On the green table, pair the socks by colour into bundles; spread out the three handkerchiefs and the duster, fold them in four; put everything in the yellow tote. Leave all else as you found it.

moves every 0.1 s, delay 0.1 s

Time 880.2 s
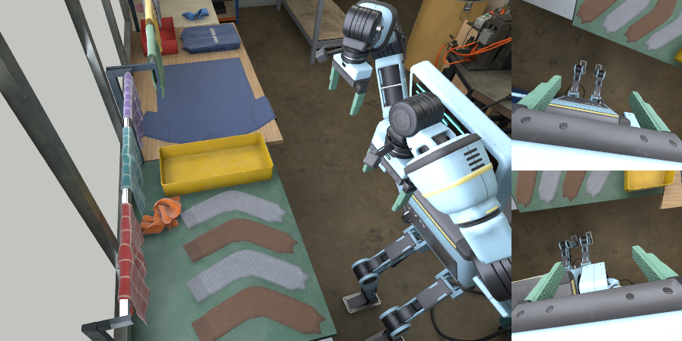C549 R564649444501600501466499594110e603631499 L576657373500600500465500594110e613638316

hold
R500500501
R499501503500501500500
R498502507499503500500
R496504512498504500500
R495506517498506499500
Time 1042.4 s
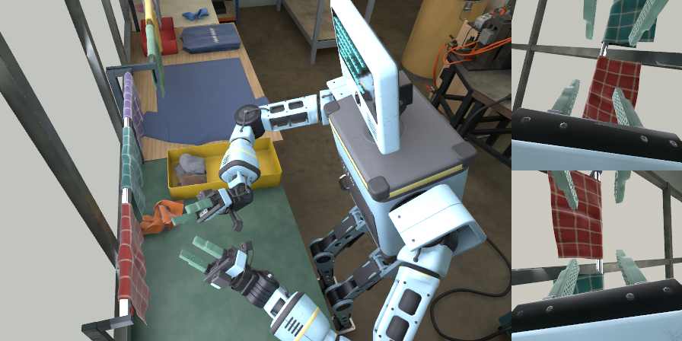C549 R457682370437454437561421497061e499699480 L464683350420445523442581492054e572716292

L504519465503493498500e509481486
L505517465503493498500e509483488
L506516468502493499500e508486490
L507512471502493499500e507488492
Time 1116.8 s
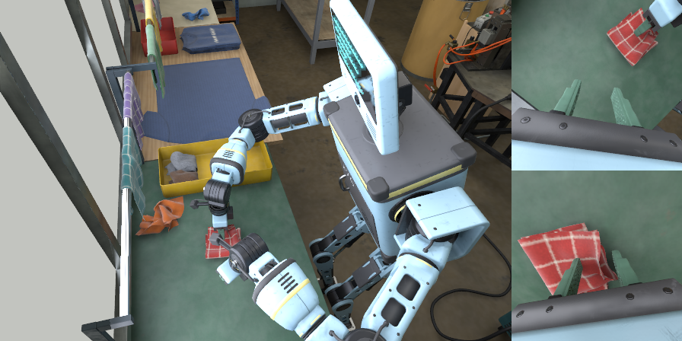C549 R476772413501600495488505599050e503709487 L487733358476594524572500569050e556687291

hold
R500501500
R500502500
R500503500
R500504500
R500504500
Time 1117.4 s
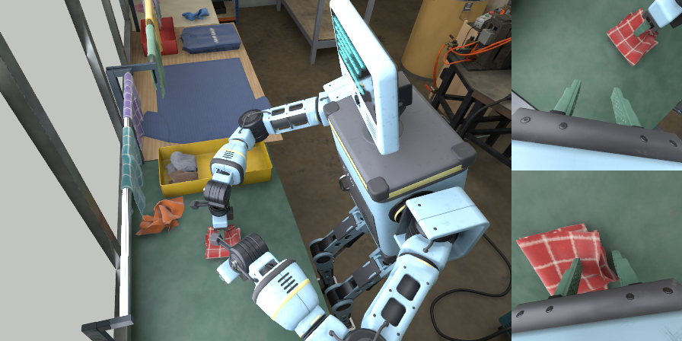C549 R476773413501600495488505599050e503709487 L487733358476594524572500569050e556687291

R500503500
R500502498500500500492
R500502497
R500502495499500500491
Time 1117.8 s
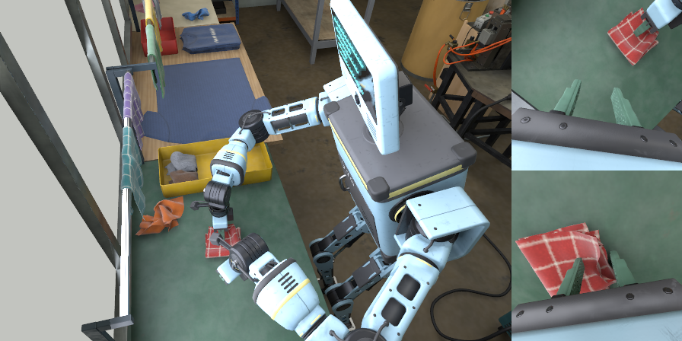C549 R476773413501600495488505599042e503710487 L487733358476594524572500569050e556687291

R501502494
R501502495500500500492
R501502495
R500503496500500500492
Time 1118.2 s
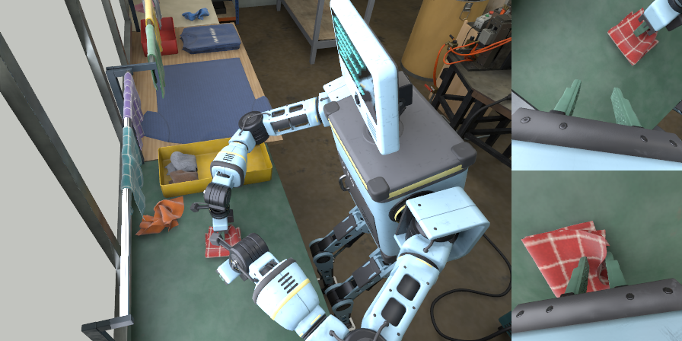C549 R476773411501600495488505599027e503710485 L487733358476594524572500569050e556687291

R501503495
R501503495500500500492
R501502495
R501503496500500500494
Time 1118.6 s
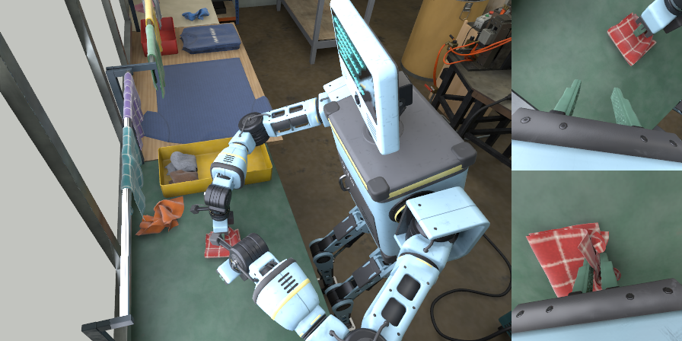C549 R476773409500600495488505599013e503710484 L487733358476594524572500569050e556687291

R501503496
R501503497
hold
hold
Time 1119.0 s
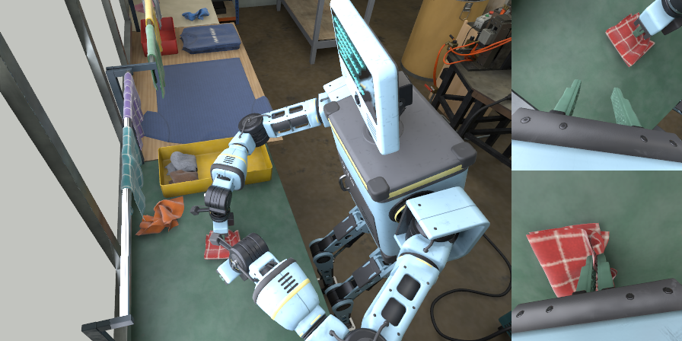C549 R476773408500600494488506599005e503710482 L487733358476594524572500569050e556687291

R500503499
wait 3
R501498499499500499500
R501495498497500499500
R501491498495500499500
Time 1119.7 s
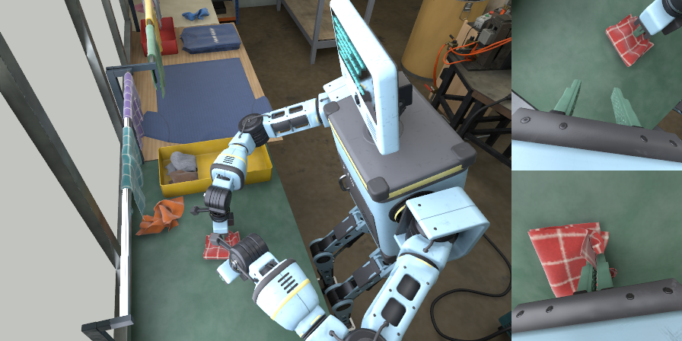C549 R476773407501600494488506599004e503710482 L487733358476594524572500569050e556687291

R501490498495500499500
hold
hold
hold
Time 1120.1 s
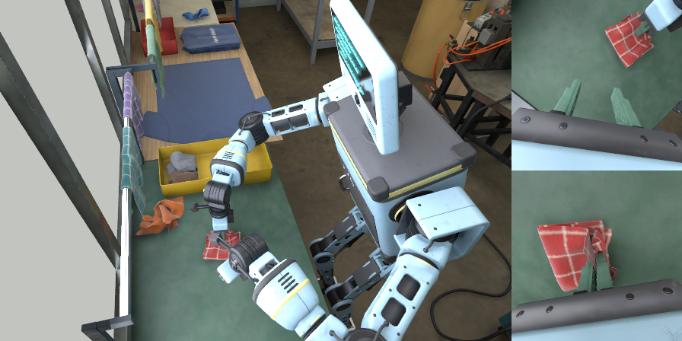C549 R476770407502599488488512599004e503710485 L487733358476594524572500569050e556687291

R500500500 L500500500
R500500501501500500500
R500501504503500501500
R499501507505500501519
R498501510506500501500
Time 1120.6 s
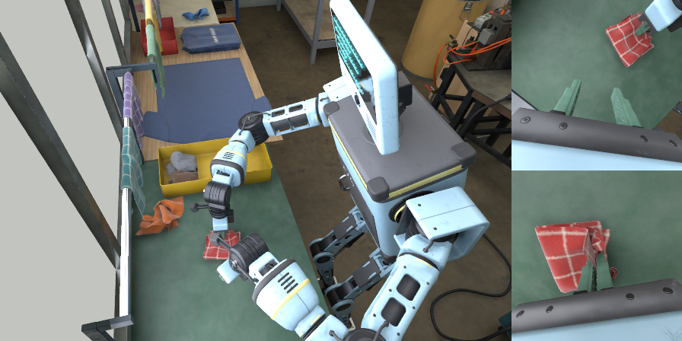C549 R476770408501600491488509599004e503710485 L487733358476594524572500569050e556687291

R498499511506500501535
R499497508505500501500
R500492505504500500511
R500484502
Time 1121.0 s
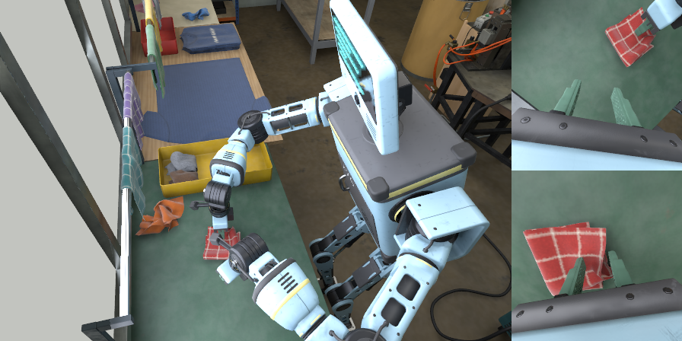C549 R476769412500600499488501599043e502708484 L487733358476594524572500569050e556687291

R500480501500500500503
R500482501
R500487499
R501492494
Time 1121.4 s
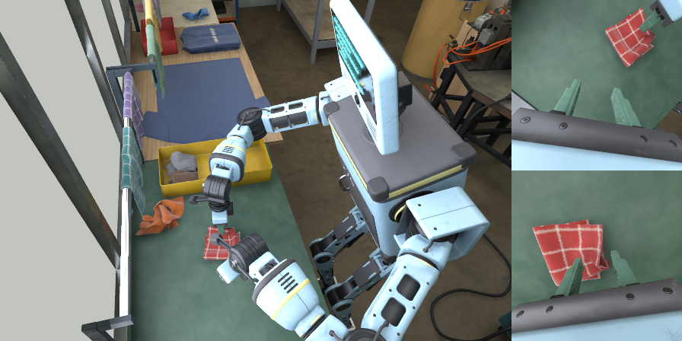C549 R476761412500600500488500599046e501705485 L487733358476594524572500569050e556687291

R502495490
R502496487
R502497483500500500503
R504498478
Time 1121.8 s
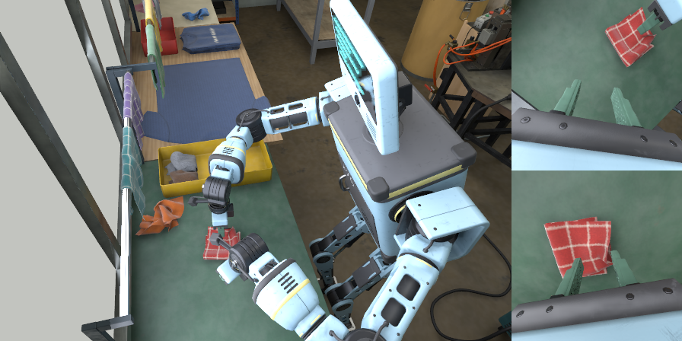C549 R476759409500600500488500599046e501704482 L487733358476594524572500569050e556687291

R504498476
R504499476e499496477
R503499478
R503500482
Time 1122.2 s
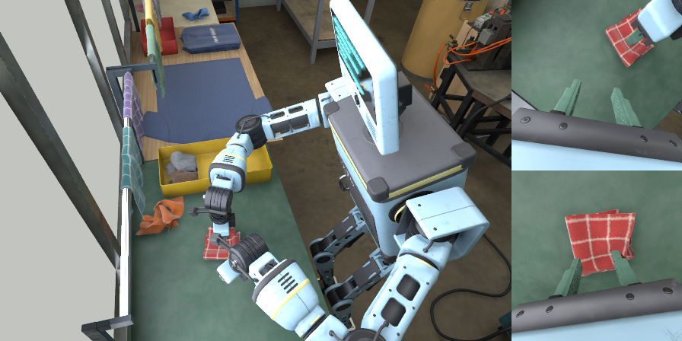C549 R478758397500600500488500599049e501703472 L487733358476594524572500569050e556687291

R502500488
R501500494
R500500499
hold
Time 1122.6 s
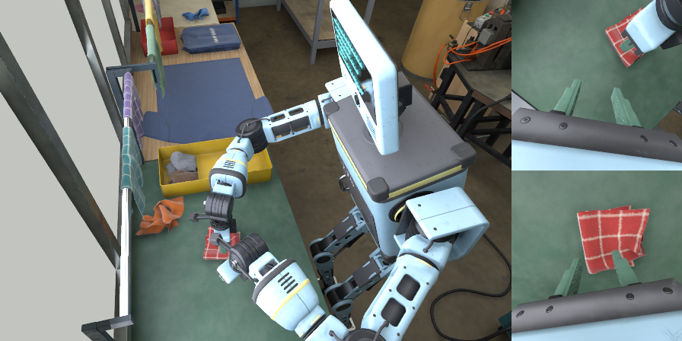C549 R479758393500600500488500599049e501703467 L487733358476594524572500569050e556687291

hold
R500503499501502500500
R500506498501503500500
R500510497501504500500
R499513497502505500500
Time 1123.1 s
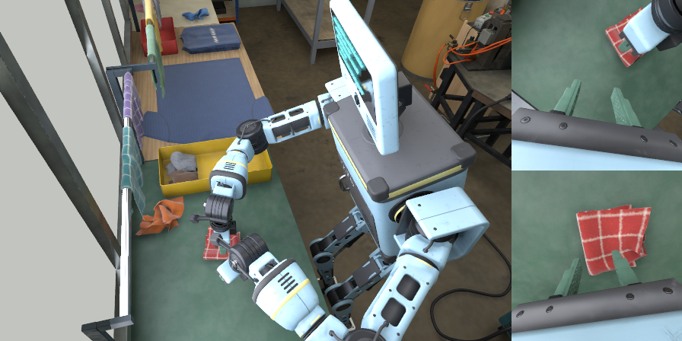C549 R479760393500600501491499600049e501703466 L487733358476594524572500569050e556687291

R499516498502506500500
R499517499502505500500
R500516499501503500500
R500514500
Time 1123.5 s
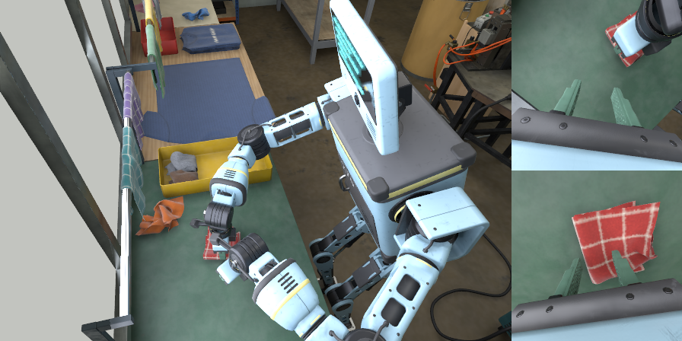C549 R479767392500600504499496600049e503706463 L487733358476594524572500569050e556687291

R500511500
R500508500
R500504500
hold
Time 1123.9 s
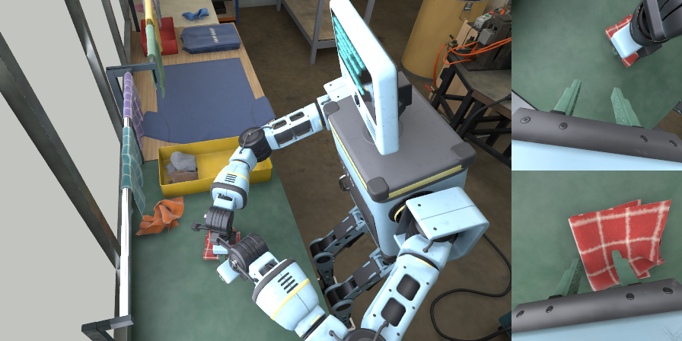C549 R479771392500600504499496600049e504709462 L487733358476594524572500569050e556687291

R500500500
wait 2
R500502500
R500503500
R500503500
R500503500
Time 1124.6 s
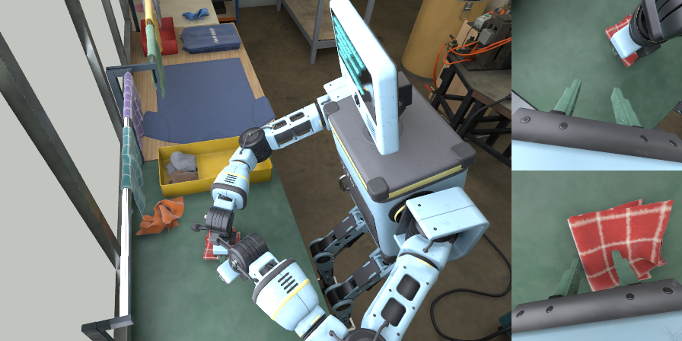C549 R479772392500600504499496600049e504709462 L487733358476594524572500569050e556687291

R500504500
R500504500
R500503500
R500503501500500500493
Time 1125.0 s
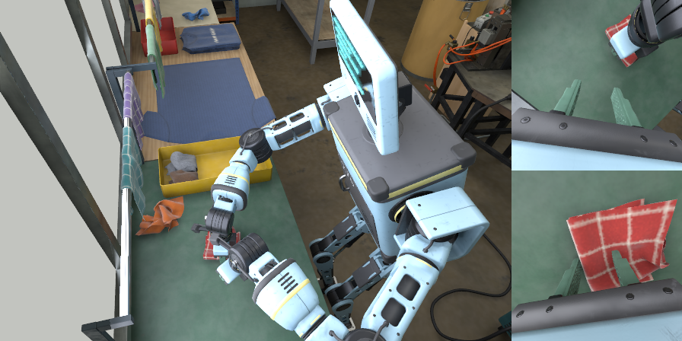C549 R479773392500600503499497600049e504710462 L487733358476594524572500569050e556687291

R500503502
R500503504500500500490
R500503505500500500490
R500503505500500500494
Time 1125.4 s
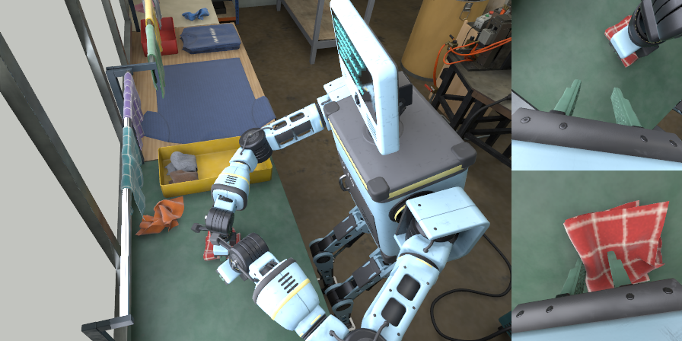C549 R479773392500600504499496600033e504710462 L487733358476594524572500569050e556687291

R500503506
R500504505500500500493
R500503506
R500503506500500499493
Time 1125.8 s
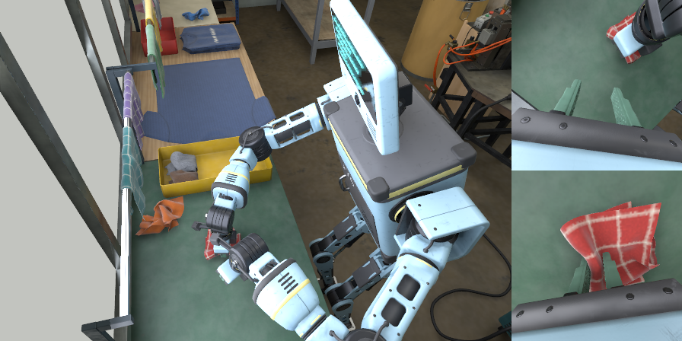C549 R479773394500600504499496600021e504710464 L487733358476594524572500569050e556687291

R500503506
R500504505500500500493
R500503506500501500493
R500503506500501500494
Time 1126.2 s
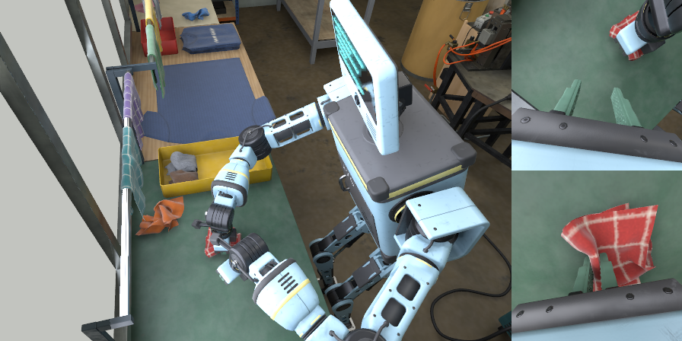C549 R479773396500600504498496600012e504710466 L487733358476594524572500569050e556687291

R500504504500500500494
R500504502501500500495
R500504502501500500495
R500503502500500500495
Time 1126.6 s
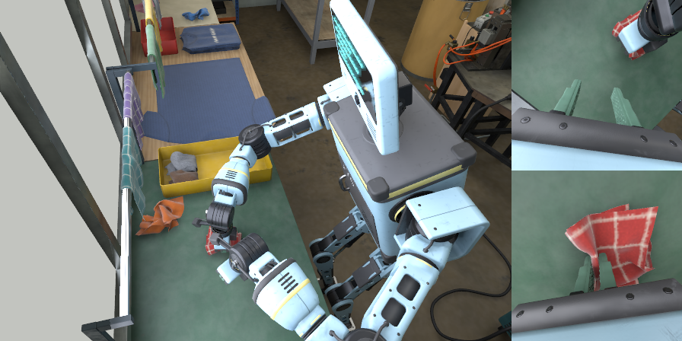C549 R479773397500600503499497600010e504710467 L487733358476594524572500569050e556687291

hold
hold
hold
R500499501501500500500
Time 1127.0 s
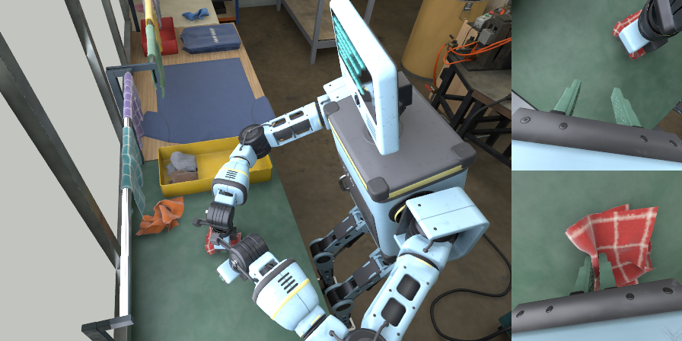C549 R479773397500600503499497600010e504710468 L487733358476594524572500569050e556687291

R500497503503500500500
R499492504504499500500
R500488504505499500500
R500485504505499500500
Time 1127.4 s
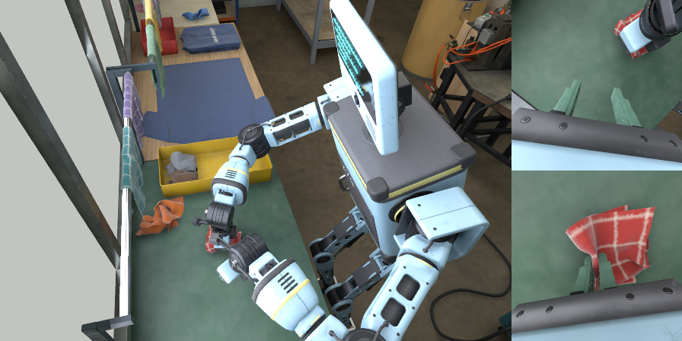C549 R479771398500600508498492600010e503709467 L487733358476594524572500569050e556687291

R500484504506499499500
R500483505507498499500
R500483506507498500500
R501485506507498500500
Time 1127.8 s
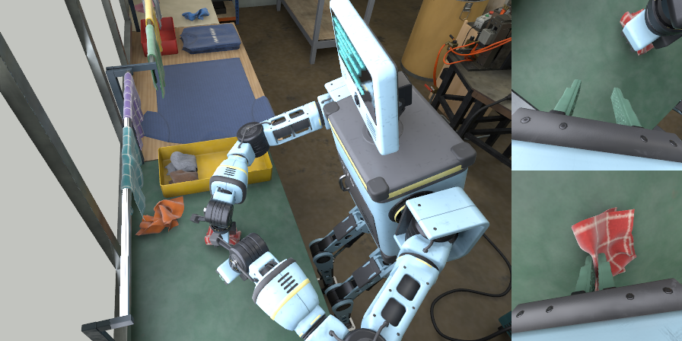C549 R479764400500599517496483598007e502705465 L487733358476594524572500569050e556687291

R501486506507498500500
R500490505505499500500
R500493503503499500500
R500496502502499500500
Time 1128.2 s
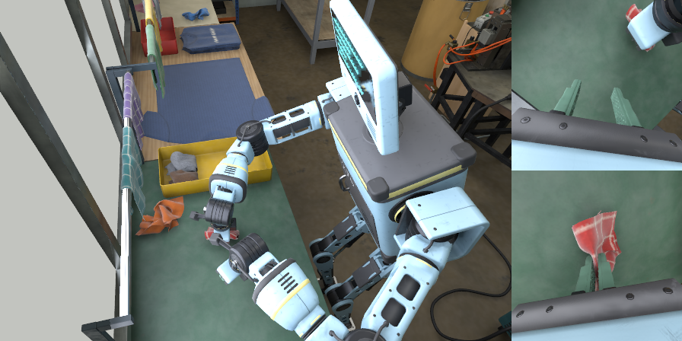C549 R479758403499597525494475597007e501702463 L487733358476594524572500569050e556687291

hold
hold
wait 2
R500494500499499500500
R500486500497498500500
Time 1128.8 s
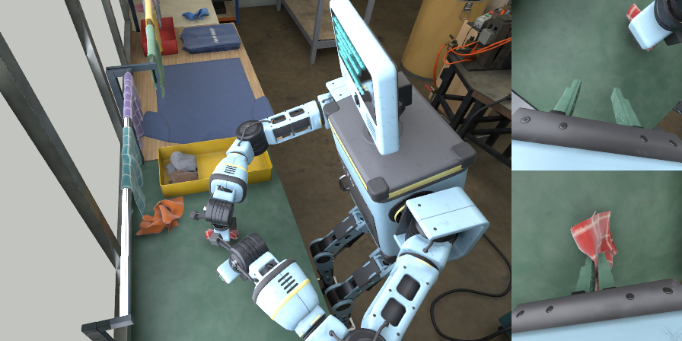C549 R479757403499596526493474596007e501701462 L487733358476594524572500569050e556687291

R499477501495496500500e494485512
R499471503494495499500e492475515
R499467505494494499500e493476518
R499469506493493499500e495484520
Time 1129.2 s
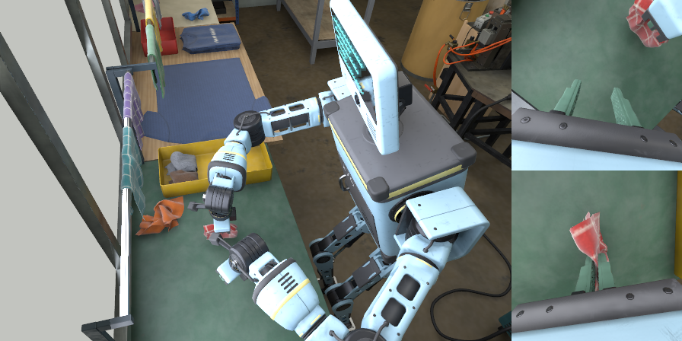C549 R478747404498598519487481597007e499695467 L487733358476594524572500569050e556687291

R499473507493493499500
R498477508493492499500
R497484511495489498500
R496489515497485499500
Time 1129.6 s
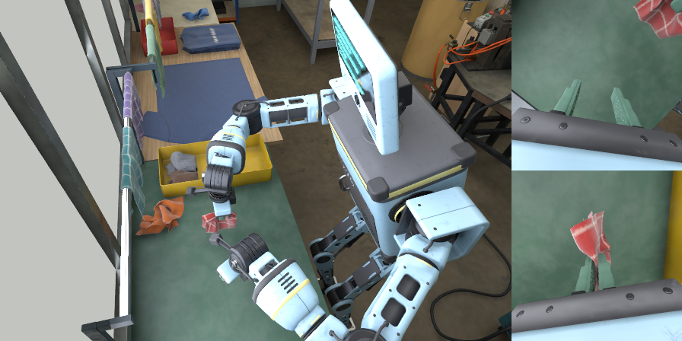C549 R478736407498600509475491596007e497689476 L487733358476594524572500569050e556687291

R495491519498483499500
R494492523499483499500
R493493528499483499500
R492493531499483499500
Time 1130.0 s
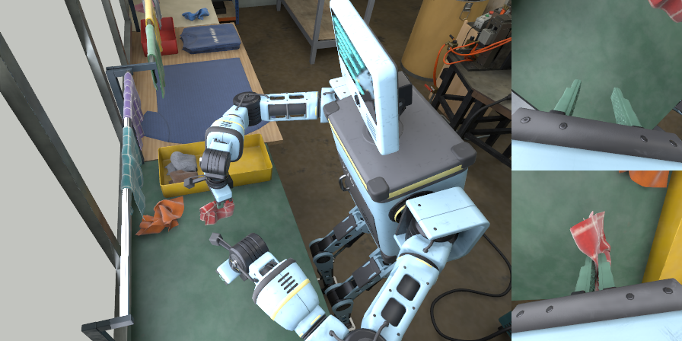C549 R475732416498600505452494587008e497688485 L487733358476594524572500569050e556687291

R491494534498483499500
R491494535498483498500e507494533
R491496536499483498500
R490496536499483499500
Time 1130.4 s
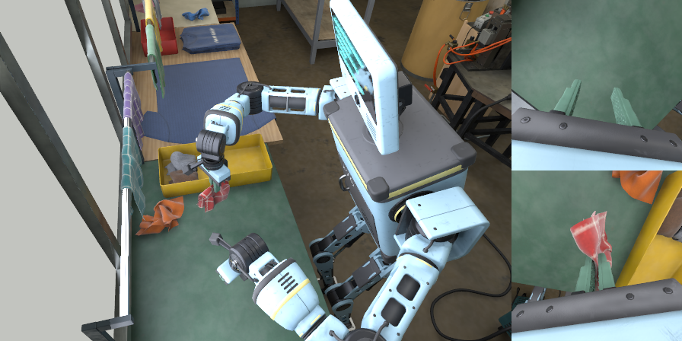C549 R471729431499600502431498572008e499686499 L487733358476594524572500569050e556687291

R491498535499483499500
R491499534499483499500
R491500533499483500500
R491500533500483500500
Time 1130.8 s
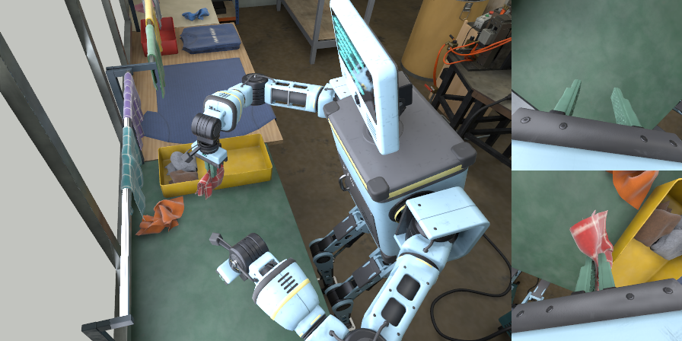C549 R467729446500600500415500552007e503686511 L487733358476594524572500569050e556687291

R491501534500483500500
R490502535500483500500
R490502535501483500500e511496519
R490503535501484500500e511495518
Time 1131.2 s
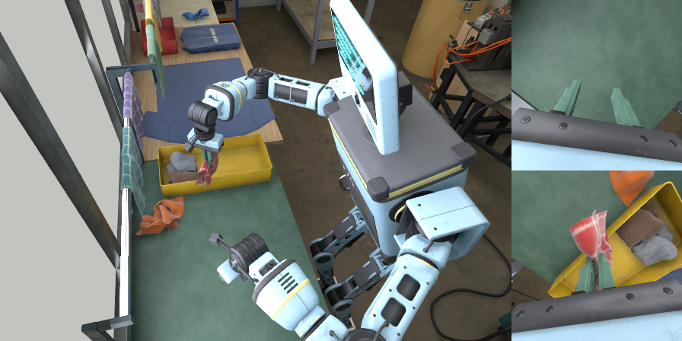C549 R462729461500600500404500528007e508686520 L487733358476594524572500569050e556687291

R491503534500484500500
R492504532500483501500
R493505529500483501500
R494505526501484501500
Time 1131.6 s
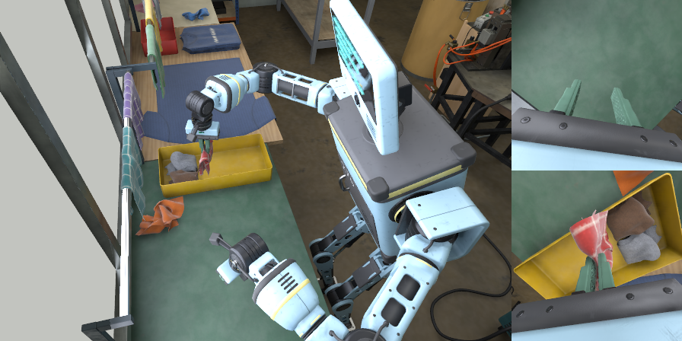C549 R458731475500600500400500503005e513685528 L487733358476594524572500569050e556687291

R496507521501486502500
R498512516500488503500
R500521514499491505500
R501529513499494507500
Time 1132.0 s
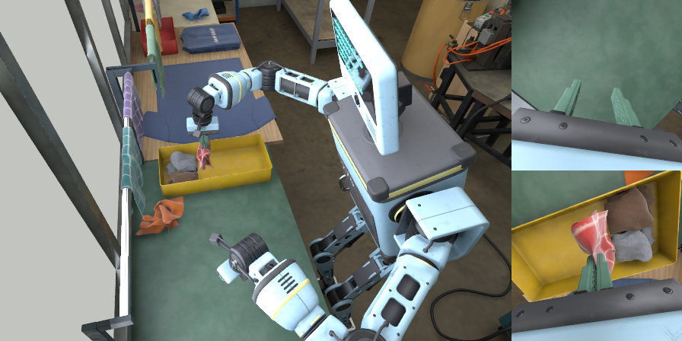C549 R457735483497600499401497483003e516685533 L487733358476594524572500569050e556687291

R503532510499495508500
R507531507499496507500
R513527506499498505500
R519523505499499503500
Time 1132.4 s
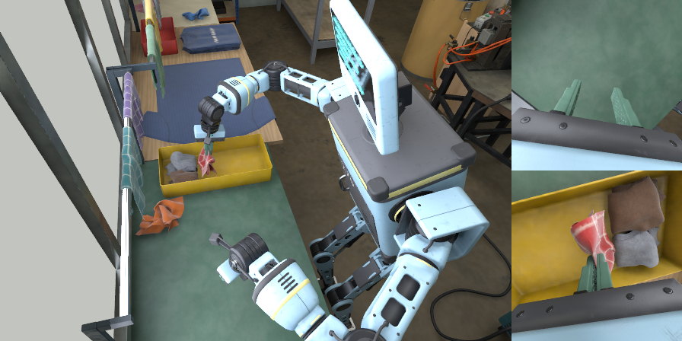C549 R459748487487599497404486477003e523690539 L487733358476594524572500569050e556687291

R524520505499500502500
R528519506
R528517507500500500500
R527516506501500498500
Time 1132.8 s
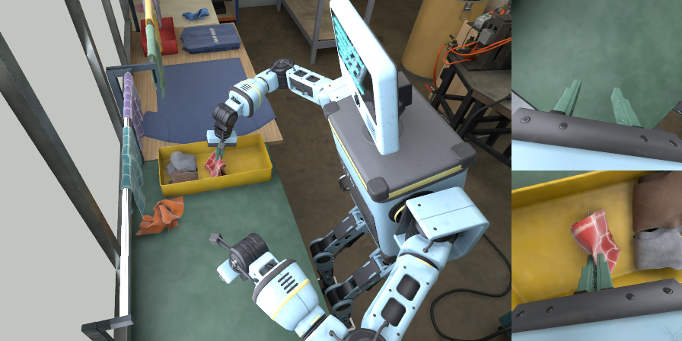C549 R468756490484599496404483477003e531691546 L487733358476594524572500569050e556687291

R527515506501500497500
R528514506501500496500
R528513506500500496500
R528512506500500496500
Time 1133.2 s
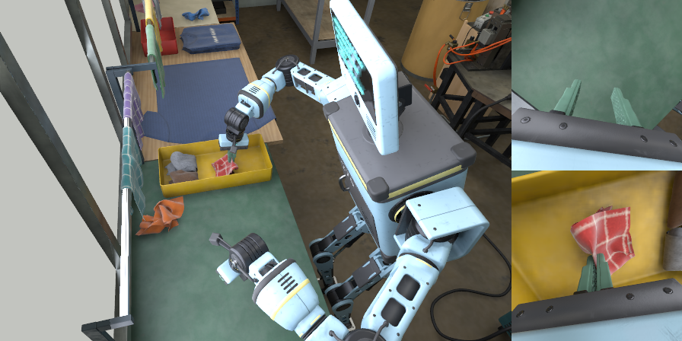C549 R482763493488599497404488477003e537690550 L487733358476594524572500569050e556687291

R529512507501500496500
R529511507501500495500
R527509506501500495500
R524507505501500495500
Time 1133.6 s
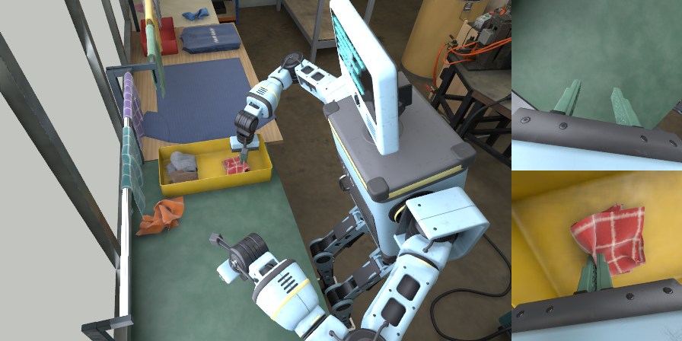C549 R494768496495600498403494477003e543689553 L487733358476594524572500569050e556687291

R519505504501499496500
R514504503501499497500
R508503502501500498500
hold
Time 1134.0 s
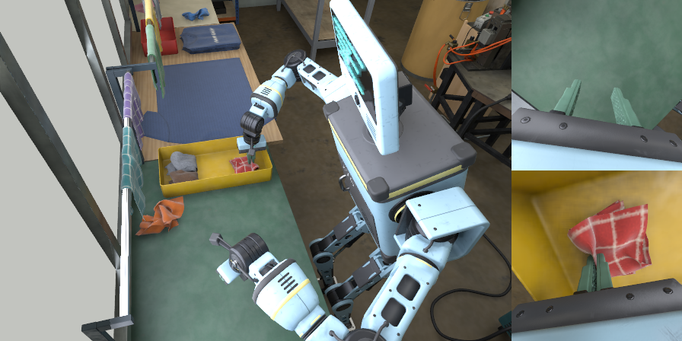C549 R502770498500600500403499476003e546688555 L487733358476594524572500569050e556687291

hold
hold
R501500500500500500508
R502500501500500500528
R503500502
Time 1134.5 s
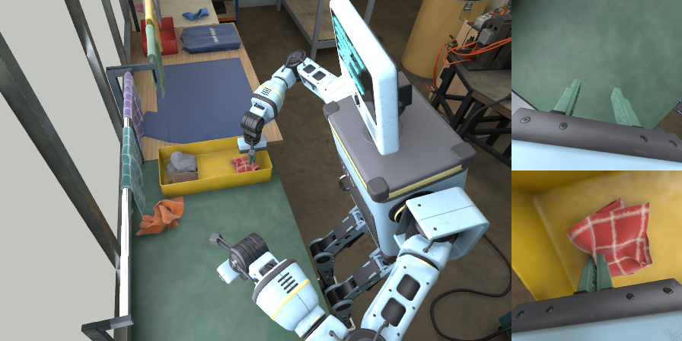C549 R502770498500600500403500476006e546688555 L487733358476594524572500569050e556687291

R503499501500500500526
R503497501
R501494501
R500486500
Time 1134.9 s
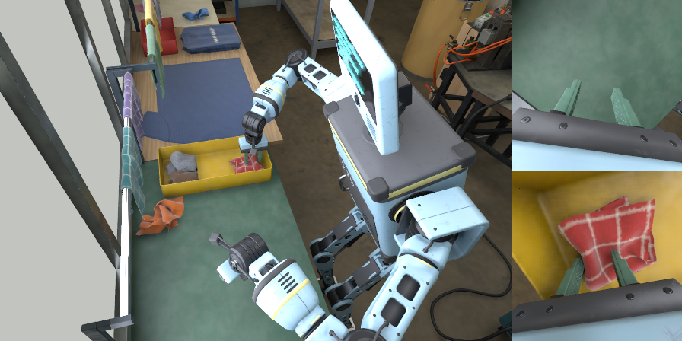C549 R503769498500600500403500476046e547687555 L487733358476594524572500569050e556687291

R499478500
R499474500
R498474499499500501503
R496476498499500503500
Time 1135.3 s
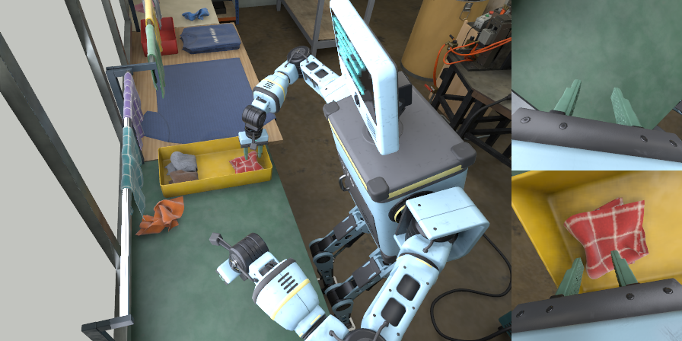C549 R503763498500600500403500476046e549684556 L487733358476594524572500569050e556687291

R494478498499500504500
R491479497499500505500
R489480496499500505500
R488482495499500504500
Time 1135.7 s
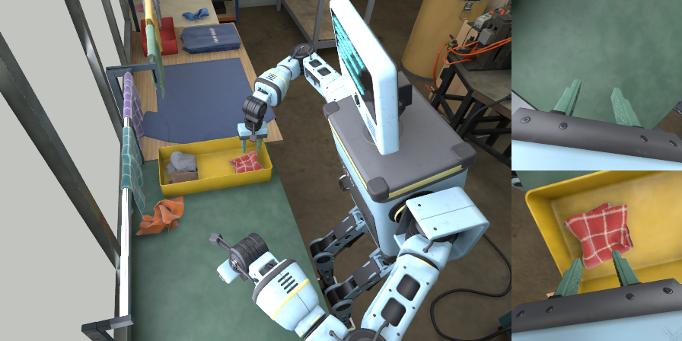C549 R500751497494600498403494476049e551682557 L487733358476594524572500569050e556687291

R487484495499500504500
R489488496499500504500
R492492497
R496496498
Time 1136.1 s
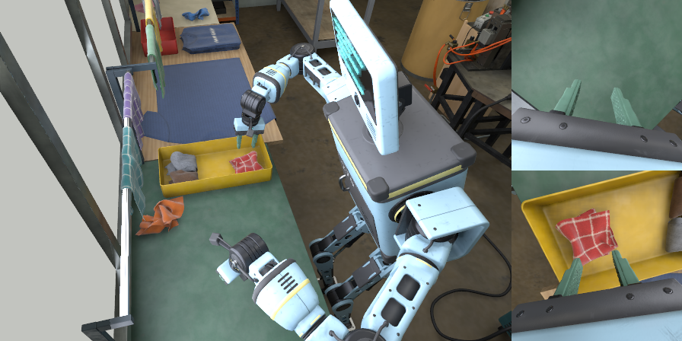C549 R495744495488599497404487477049e550681557 L487733358476594524572500569050e556687291

hold
R500500500
hold
R501501500500500500496
R501504500
